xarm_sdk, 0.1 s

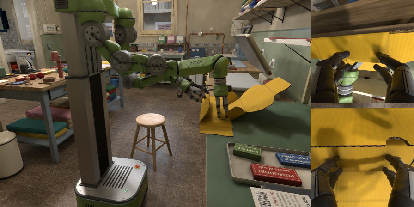R 696 -74 839, 15 0 -99, 3 100 0, 107, tips 19 -61 146, 18 62 146, -18 60 147, -18 -61 147. L 598 15 888, 87 -27 -42, 29 96 0, 61, tips 18 39 147, 18 -38 147, -18 -38 147, -18 38 147. Base. Camera 558 -1094 1218, -20 92 -33, 98 21 0
right.set_servo_cartesian([695.6, -73.8, 839.4, 179.7, 8.9, 178.3])
right.set_gripper_position(720)
right.move_thumb(18.6, -60.9, 146.3)
right.move_index(18.4, 61.9, 146.4)
right.move_middle(-18.4, 60.4, 146.8)
right.move_ring(-18.4, -60.7, 146.5)
left.set_servo_cartesian([597.7, 15.4, 887.5, 179.7, 65.1, 162.6])
left.set_gripper_position(411)
left.move_thumb(18.1, 39.4, 147.0)
left.move_index(18.4, -37.5, 146.7)
left.move_middle(-18.4, -37.7, 147.0)
left.move_ring(-18.4, 38.1, 146.8)
base.move(0.0, 0.0, 0.0)

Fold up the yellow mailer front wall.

right.set_servo_cartesian([693.2, -74.5, 821.3, 180.0, 8.8, 178.9])
right.set_gripper_position(619)
right.move_thumb(18.4, -57.2, 147.6)
right.move_index(18.4, 56.4, 148.4)
right.move_middle(-18.4, 60.3, 146.2)
right.move_ring(-18.4, -60.6, 146.3)
left.set_servo_cartesian([574.7, 17.6, 871.3, 179.7, 65.1, 164.1])
left.set_gripper_position(420)
left.move_thumb(18.4, 40.0, 147.5)
left.move_index(18.4, -37.4, 146.8)
left.move_middle(-18.4, -37.3, 147.2)
left.move_ring(-18.4, 38.5, 147.5)
base.move(-0.1, 0.0, 0.0)
